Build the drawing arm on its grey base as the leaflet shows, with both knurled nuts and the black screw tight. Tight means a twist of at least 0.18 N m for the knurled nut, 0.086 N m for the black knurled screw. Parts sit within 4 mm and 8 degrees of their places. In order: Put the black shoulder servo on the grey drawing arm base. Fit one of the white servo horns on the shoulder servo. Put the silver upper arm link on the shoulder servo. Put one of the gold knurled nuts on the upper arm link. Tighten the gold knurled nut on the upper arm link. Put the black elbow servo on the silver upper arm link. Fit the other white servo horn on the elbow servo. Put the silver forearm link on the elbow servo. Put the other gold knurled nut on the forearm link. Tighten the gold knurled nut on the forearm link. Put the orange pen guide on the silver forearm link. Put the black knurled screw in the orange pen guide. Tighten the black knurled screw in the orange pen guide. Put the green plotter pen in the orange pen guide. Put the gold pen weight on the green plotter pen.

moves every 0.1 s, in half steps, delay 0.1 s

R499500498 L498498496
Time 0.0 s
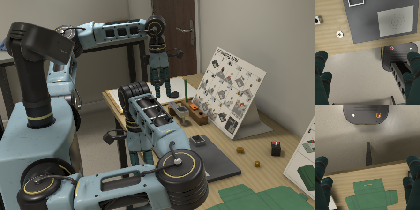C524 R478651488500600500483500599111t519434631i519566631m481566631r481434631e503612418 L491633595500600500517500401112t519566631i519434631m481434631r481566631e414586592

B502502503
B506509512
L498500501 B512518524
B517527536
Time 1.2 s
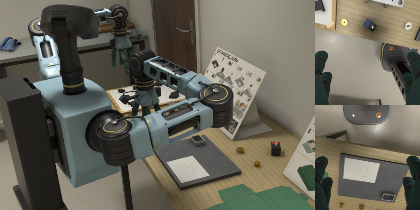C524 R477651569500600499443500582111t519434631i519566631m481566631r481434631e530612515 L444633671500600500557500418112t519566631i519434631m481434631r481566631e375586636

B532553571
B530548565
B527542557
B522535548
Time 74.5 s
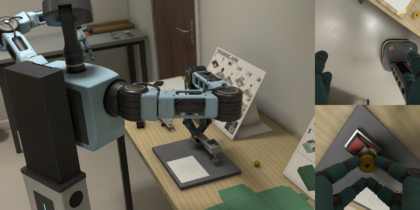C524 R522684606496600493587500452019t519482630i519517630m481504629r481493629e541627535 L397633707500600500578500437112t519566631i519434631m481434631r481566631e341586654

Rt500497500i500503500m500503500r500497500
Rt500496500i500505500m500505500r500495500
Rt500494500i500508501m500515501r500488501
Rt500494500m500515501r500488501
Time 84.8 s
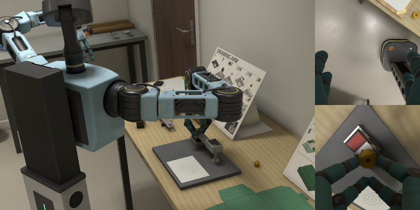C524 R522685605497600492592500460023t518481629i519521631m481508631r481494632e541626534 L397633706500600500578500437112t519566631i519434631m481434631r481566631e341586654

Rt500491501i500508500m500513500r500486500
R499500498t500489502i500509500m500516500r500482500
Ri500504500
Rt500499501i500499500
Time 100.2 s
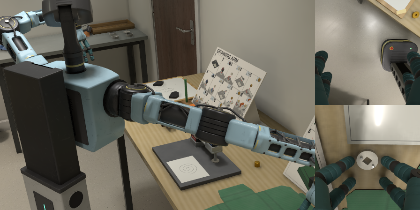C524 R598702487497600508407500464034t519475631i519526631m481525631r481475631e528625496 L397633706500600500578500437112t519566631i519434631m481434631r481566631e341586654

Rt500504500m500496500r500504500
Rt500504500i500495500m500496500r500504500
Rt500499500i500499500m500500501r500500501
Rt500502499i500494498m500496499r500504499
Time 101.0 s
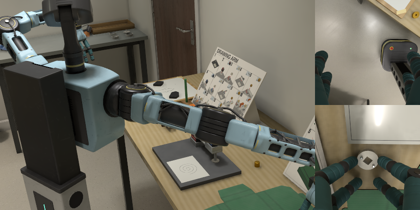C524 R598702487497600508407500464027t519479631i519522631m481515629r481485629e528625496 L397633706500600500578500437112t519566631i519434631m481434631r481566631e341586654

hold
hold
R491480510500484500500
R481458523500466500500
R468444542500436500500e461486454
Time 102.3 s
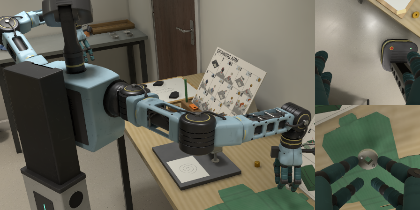C524 R577682518494600498524499403026t519479631i519522631m481513628r481486629e515622482 L397633706500600500578500437112t519566631i519434631m481434631r481566631e341586654

R434470597502394504500
R433470598502394504500
R433472598501394502500
R433470598501392502500
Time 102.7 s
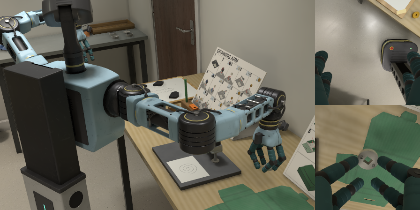C524 R567678534495600494573499432026t519479631i519522631m481513628r481486629e515621483 L397633706500600500578500437112t519566631i519434631m481434631r481566631e341586654

R434470595499392503500
R436470594499392503500
R435472593502392504500
R438470589502390504500
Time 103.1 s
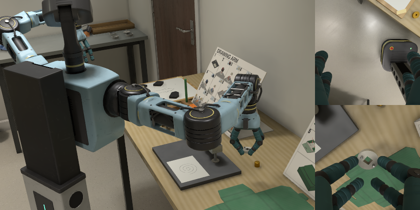C524 R554672553501600491600499500026t519479631i519522631m481513628r481486629e521621487 L397633706500600500578500437112t519566631i519434631m481434631r481566631e341586654

R439470587501388502500
R442470583501386502500
R446472577501388502500
R450484571501396502500
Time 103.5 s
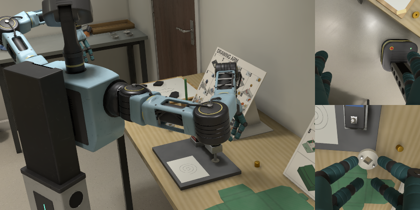C524 R545667568506600494576500565026t519479631i519522631m481513628r481486629e527621495 L397633706500600500578500437112t519566631i519434631m481434631r481566631e341586654

R456496560501408502500
R471504538501440502500
R485502517501470502500
hold
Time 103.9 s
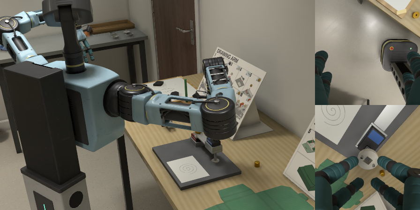C524 R540667574507600496550500587026t519479631i519522631m481513628r481486629e531621501 L397633706500600500578500437112t519566631i519434631m481434631r481566631e341586654

hold
R499500498
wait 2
R499500498
hold
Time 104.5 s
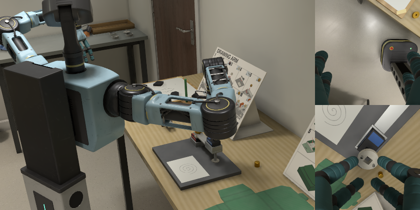C524 R540667574507600496550500587026t519479631i519522631m481513628r481486629e531621501 L397633706500600500578500437112t519566631i519434631m481434631r481566631e341586654

hold
R500514496498502501500
R500526496
R498530496
R498526496
R497522499
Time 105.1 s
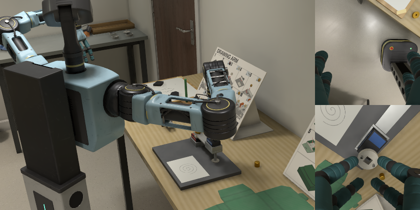C524 R540672574506600495550501586026t519479631i519522631m481513628r481486629e531622500 L397633706500600500578500437112t519566631i519434631m481434631r481566631e341586654

R499520498
R499516498
R499514498
R499512498
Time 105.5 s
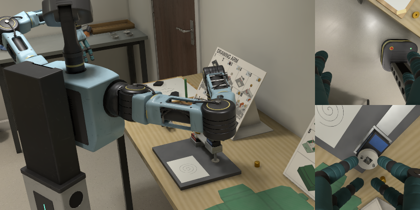C524 R540675574506600495550501586026t519479631i519522631m481513628r481486629e531622500 L397633706500600500578500437112t519566631i519434631m481434631r481566631e341586654

R499510498
R499508498
hold
hold
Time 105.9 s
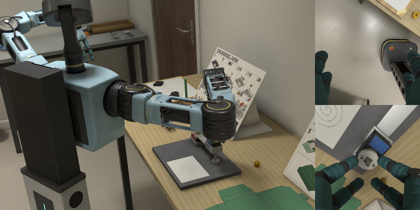C524 R540676574506600495550501586026t519479631i519522631m481513628r481486629e531622500 L397633706500600500578500437112t519566631i519434631m481434631r481566631e341586654

hold
Rt500504499i500494499
R499502498497500499500t500501500i500498500
Rt500499500i500501500m500501500r500499500
Rt500497500i500503500m500503500r500497500
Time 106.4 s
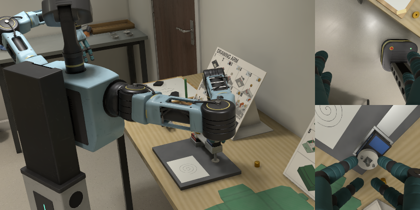C524 R540676574507600495550501586028t519478631i519523631m481513628r481486629e531622500 L397633706500600500578500437112t519566631i519434631m481434631r481566631e341586654

Rt500495500i500505500m500506500r500494500
Rt500494500i500507500m500511502r500490502
Rt500496500i500503500m500511502r500490502
Rr500492502
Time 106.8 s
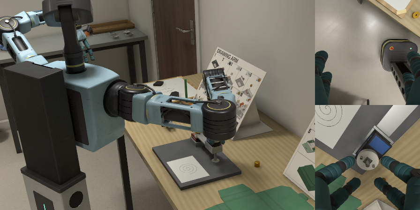C524 R540677574507600494550502586040t519472631i519528631m481523630r481477630e531622501 L397633706500600500578500437112t519566631i519434631m481434631r481566631e341586654

Ri500499500m500505501
Rm500503501
Rr500498500
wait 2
R499482498
R499460498
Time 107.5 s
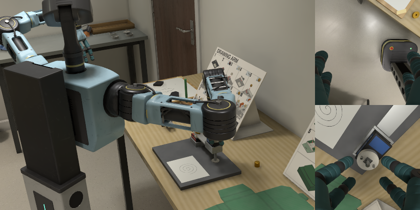C524 R540677574507600494550502586039t519472631i519528631m481527631r481473631e531622501 L397633706500600500578500437112t519566631i519434631m481434631r481566631e341586654

R499436498
R499426498
R497444499
hold
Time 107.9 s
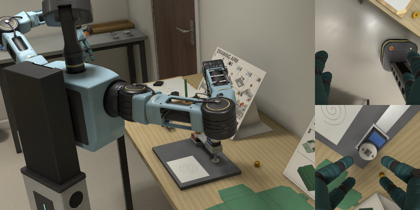C524 R540666574507600495550501586039t519472631i519528631m481527631r481472631e531621501 L397633706500600500578500437112t519566631i519434631m481434631r481566631e341586654

R499492498
hold
hold
hold
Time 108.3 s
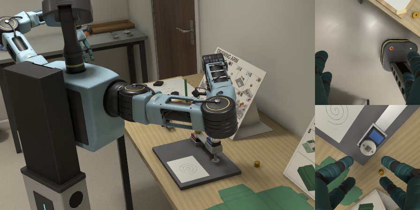C524 R540664574507600494550502586039t519472631i519528631m481527631r481472631e532621501 L397633706500600500578500437112t519566631i519434631m481434631r481566631e341586654

B502506500
B506518500
B510530500
B514541500
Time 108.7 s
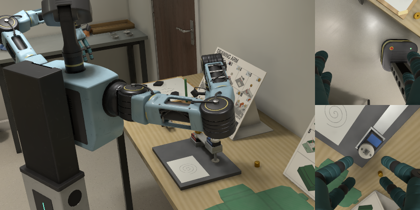C524 R537664579506600495550501586039t519472631i519528631m481527631r481472631e528621508 L394632711500600500578501437112t519566631i519434631m481434631r481566631e337586661

B517550499
B519556499
B520559499
B520559500
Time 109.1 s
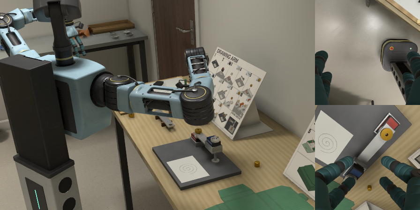C524 R521664604507600494551502586039t519472631i519528631m481527631r481472631e514621529 L378633737500600500577500437112t519566631i519434631m481434631r481566631e325586682

B519556500
B517551500
B515544499
B511534499
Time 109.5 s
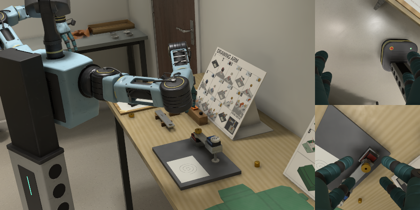C524 R510664621507600494551502586039t519472631i519528631m481527631r481472631e502621548 L367634754500600499577500437112t519566631i519434631m481434631r481566631e312586702

B507522500
B503509500
hold
hold
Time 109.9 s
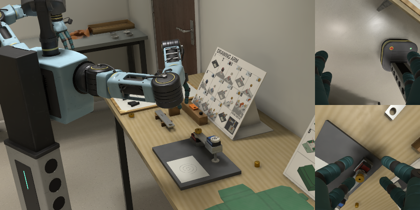C524 R507664626507600494551502586039t519472631i519528631m481527631r481472631e498621553 L365633759500600500577500437112t519566631i519434631m481434631r481566631e309586707

hold
hold
hold
hold
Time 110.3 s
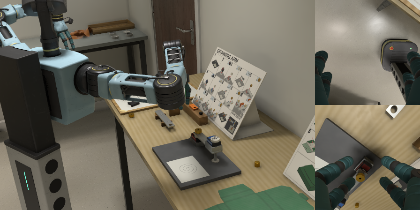C524 R507664626507600494551502586039t519472631i519528631m481527631r481472631e499621553 L365633759500600500577500437112t519566631i519434631m481434631r481566631e309586707

hold
hold
hold
hold
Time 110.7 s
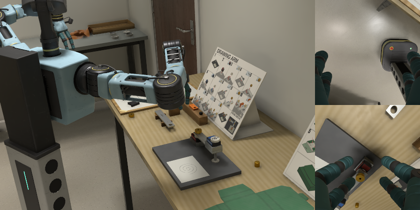C524 R507664626507600494551502586039t519472631i519528631m481527631r481472631e498621553 L365633759500600500577500437112t519566631i519434631m481434631r481566631e309586707

R487514527501516502500
R476532556503534503500
R466550588506548504500
R459558604506552504500
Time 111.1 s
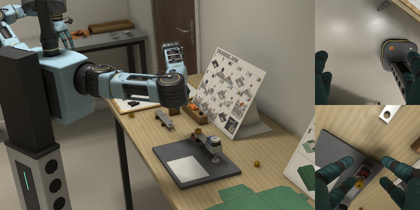C524 R504669634504600494564501577039t519472631i519528631m481527631r481472631e502623561 L365633759500600500577500437112t519566631i519434631m481434631r481566631e309586707

R453562615506552504500
R450562619508550503500
R448562619507548501500
R450562614509544501500e505532611
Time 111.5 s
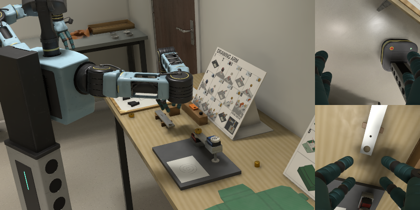C524 R495681658501600496587501550039t519472631i519528631m481527631r481472631e508629582 L365633759500600500577500437112t519566631i519434631m481434631r481566631e309586707

R456562597509538501500e498530592
R466560575506530500500e493524572
R479542543506518500500
hold
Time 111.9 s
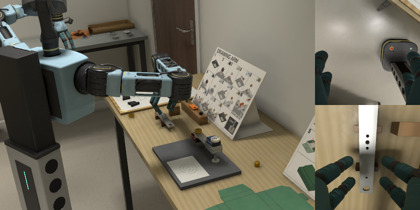C524 R489691670500600499594500535039t519472631i519528631m481527631r481472631e507633596 L365633759500600500577500437112t519566631i519434631m481434631r481566631e309586707

R497504503
hold
hold
R499500498500500500500
hold
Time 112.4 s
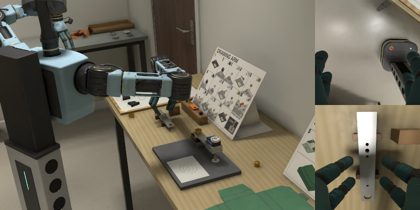C524 R489691671500600500594500534039t519472631i519528631m481527631r481472631e507634596 L365633759500600500577500437112t519566631i519434631m481434631r481566631e309586707

R499510498
R499526498
R499538498
R499538498
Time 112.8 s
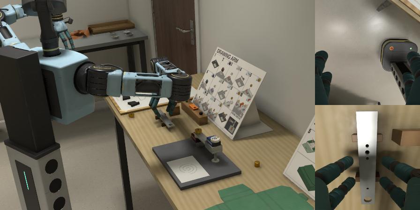C524 R489695671500600500594500534039t519472631i519528631m481527631r481472631e506635597 L365633759500600500577500437112t519566631i519434631m481434631r481566631e309586707

R499528498
R499514498
hold
hold
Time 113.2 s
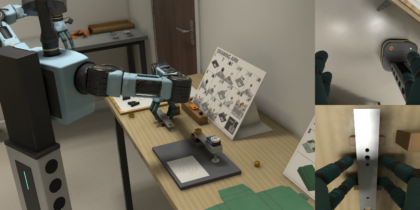C524 R489698671500600500594500534039t519472631i519528631m481527631r481472631e506637597 L365633759500600500577500437112t519566631i519434631m481434631r481566631e309586707

Rt500510500i500490500m500495500r500510500
hold
Rt500505500i500496500m500495500r500505500
Rm500495500
Rt500504499i500495499m500496499r500504499
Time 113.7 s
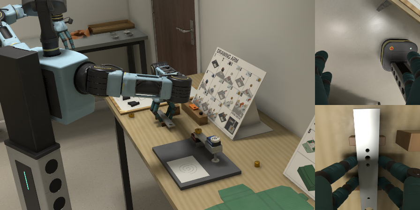C524 R489698671500600500594500534028t519479631i519523631m481523631r481479631e506637597 L365633759500600500577500437112t519566631i519434631m481434631r481566631e309586707

Rt500509497i500487496m500489496r500512496
Rt500514495i500480493m500483494r500520493
Rt500514495i500479492m500481493r500520492
hold
Rr500519493
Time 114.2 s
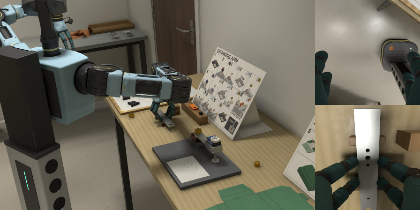C524 R489698671500600500594500534024t519481630i519521631m481521631r481481631e506637597 L365633759500600500577500437112t519566631i519434631m481434631r481566631e309586707

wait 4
R501498497
hold
hold
R503474486501506502500
R508450468501516502500
R519438436500534500500
